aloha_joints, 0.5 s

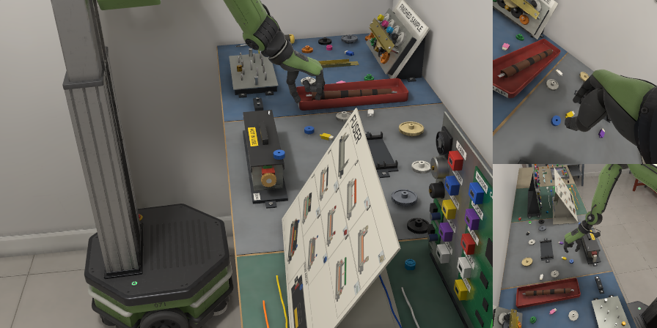R joints -51 123 115 -27 125, 476 -365 108, 5 1 -100, 100 -5 5, 22, tips 15 21 124, 15 72 125, 6 43 74, -10 40 66. Torso joints 755. Base. Camera 176 -1815 843, 8 84 -53, 99 -13 -6
[-0.888, 2.141, 2.010, -0.464, 2.182, 0.22, 0.015, 0.021, 0.124, 0.015, 0.072, 0.125, 0.006, 0.043, 0.074, -0.010, 0.040, 0.066, 0.755, 0.000, 0.000, 0.000]

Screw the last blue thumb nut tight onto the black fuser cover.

[-0.873, 2.124, 2.015, -0.463, 2.166, 0.23, 0.015, 0.021, 0.124, 0.015, 0.072, 0.125, 0.006, 0.043, 0.074, -0.010, 0.040, 0.066, 0.697, 0.000, 0.000, 0.000]
